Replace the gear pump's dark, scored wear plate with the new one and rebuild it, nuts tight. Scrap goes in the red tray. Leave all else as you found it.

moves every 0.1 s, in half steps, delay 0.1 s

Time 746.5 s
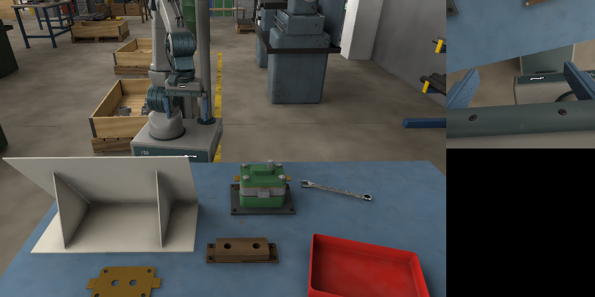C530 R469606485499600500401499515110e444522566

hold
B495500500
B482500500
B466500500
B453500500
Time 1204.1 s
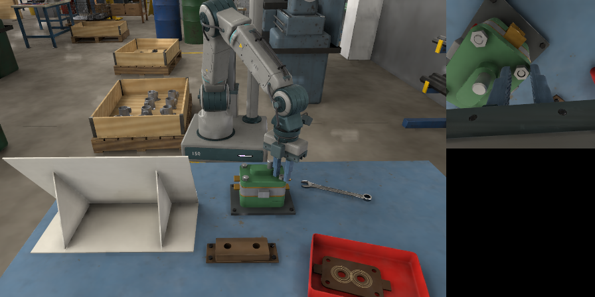C530 R539630436499600499591501459024e496532501

R500500500500428500500
R499500501500472500500
hold
R499500501500508500500
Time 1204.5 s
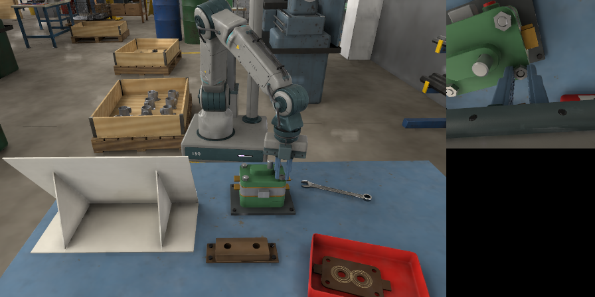C530 R539630436499600499598501480016e493532500

R499500501500550500500
R499500501500594500500
R499500501500618500500
R499500501500622500500
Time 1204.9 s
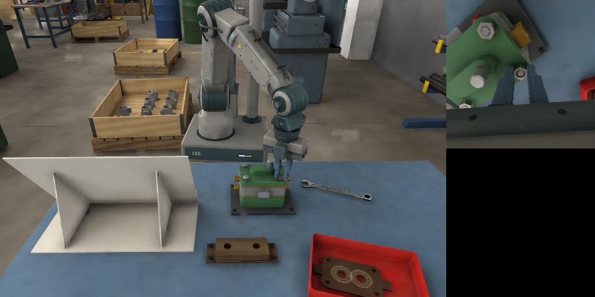C530 R539630436499600499565500424016e497531502

R499500501500622500500
R499500501500622500500
R497500500500620500500
R499500499500620500500
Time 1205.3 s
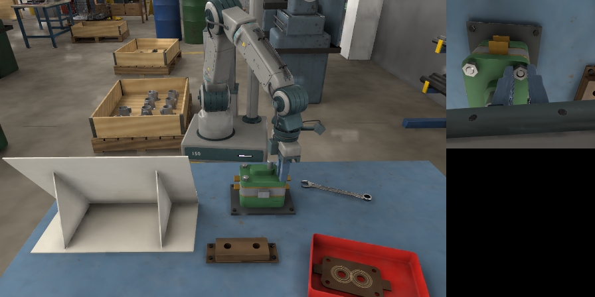C530 R539630436499600499494499400016e502530504

R499500499500622500500
R499500499500622500500
R499500499500620500500
R499500499500620500500
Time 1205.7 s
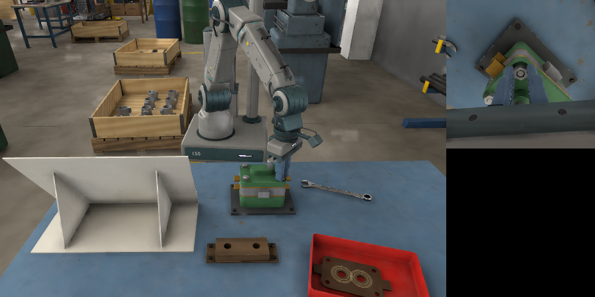C530 R539630436499600500414499449016e506530506

R499500499500622500500
R499500499500622500500
R499500499499622501500
R497500497499622501500e529502513
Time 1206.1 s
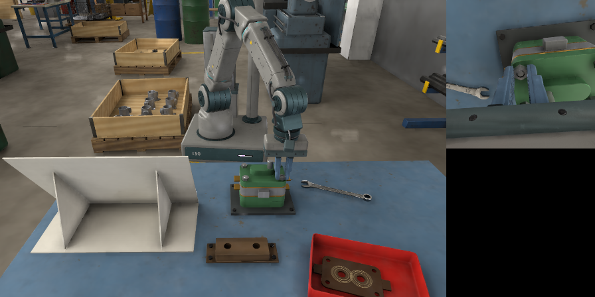C530 R540630436499600500406499533016e511530508

R497500497500620500500
R497500497500620500500
R497500497499622501500
R497500497499622501500
